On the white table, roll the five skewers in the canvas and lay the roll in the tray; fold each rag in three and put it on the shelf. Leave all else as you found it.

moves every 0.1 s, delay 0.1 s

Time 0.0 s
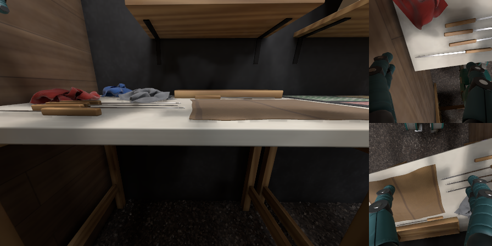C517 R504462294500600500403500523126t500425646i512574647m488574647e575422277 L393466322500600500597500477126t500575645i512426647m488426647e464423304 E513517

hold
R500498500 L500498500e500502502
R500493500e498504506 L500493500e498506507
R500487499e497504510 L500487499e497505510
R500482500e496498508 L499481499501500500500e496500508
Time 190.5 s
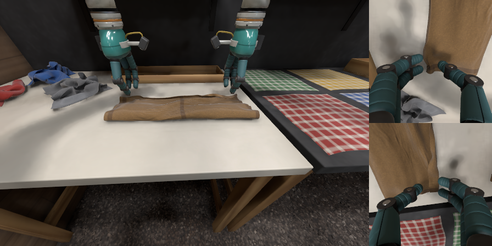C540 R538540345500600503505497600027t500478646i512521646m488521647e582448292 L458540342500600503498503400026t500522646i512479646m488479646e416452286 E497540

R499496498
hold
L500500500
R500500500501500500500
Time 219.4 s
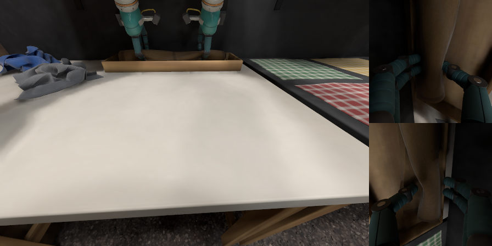C541 R520526386497588547496453588045t500468646i512530646m488530646e571474301 L464526381498588547505547412034t500526645i512475646m488476646e421472293 E497540

L500499499
R500500499 L500499498
hold
hold
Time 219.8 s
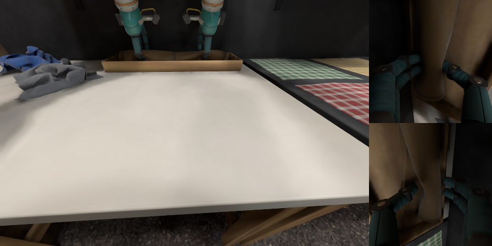C541 R521526385497588547496453588045t500468646i512530646m488530646e571474301 L464526381498588547505547412035t500527645i512475646m488476646e420472293 E497540

Li500500501
hold
hold
R500499498 L500499499
R500497497502500500500 L500498497501500500500
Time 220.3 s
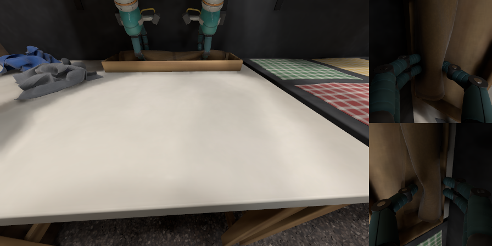C541 R520525385497588547496453588045t500468646i512530646m488530646e572474301 L464525381498588547505547412035t500527645i512475647m488477646e420472293 E497540

R501495495504500500500 L500496495503500500500
R501494493504500500500e513497498 L501495493505500501500e488496496
R500494493505500500500 L501494493506500501500
R500493493506500500500 L501493493506500500500
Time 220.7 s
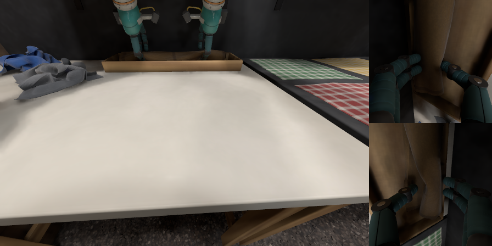C541 R521523382497585553496447585045t500468646i512530646m488530646e577474300 L464523378497585553504553416035t500527645i512475647m488477646e415471292 E497540

R501494493505500500500 L500494493505500500500t500504501i500495500m500493501
R501493494505500501500 L500492495505500500500
R500493493506500501500 L500493495505500500500m500494500
R501493493506500500500 L501494494506500500500
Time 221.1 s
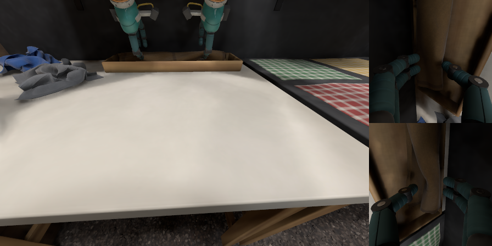C541 R521520380497581559496441580045t500468646i512530646m488530646e583475299 L464521376497581559504559419042t500530646i512471647m488471647e411471290 E497540

R500493493505500500500 L500493494506500500500
R500493494505500500500 L500493494505500500500
R500495495504500500500 L501494496504500501500
R501497497503500500500 L501497498
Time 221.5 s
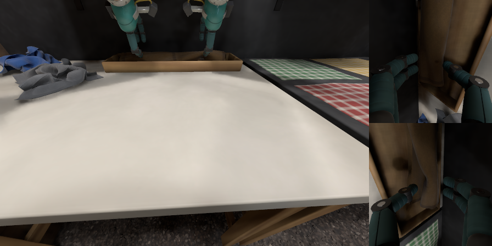C541 R521517377497575566496434575045t500468646i512530646m488530646e586475298 L464517374497575566504566425044t500531646i512470647m488470646e408471288 E497540

L500499499501500500500
R500499499
hold
R499500500
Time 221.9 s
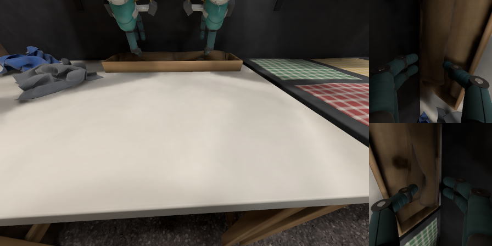C541 R521516376497574567496433574045t500468646i512530646m488530646e587475297 L464517373496574567504567426044t500531646i512470647m488470646e407471288 E497540

Rt500504500i500496500m500496500
R500500503t500512500i500489500m500488500
R501500505t500512500i500488500
R501500508t500504499i500498500m500498500
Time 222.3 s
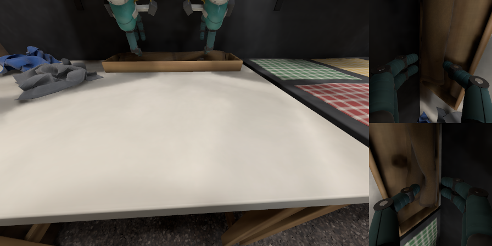C541 R521517378497574567496433574028t500477646i512522646m488522647e586475297 L464517373496574567504567426044t500531646i512470647m488470646e407471288 E497540

R502500512499500500500t500511496i500491498m500491498
R502499513t500503499i500498499m500498499
R502500513t500511497i500491498m500491498
R502501513t500497502i500500501m500500501
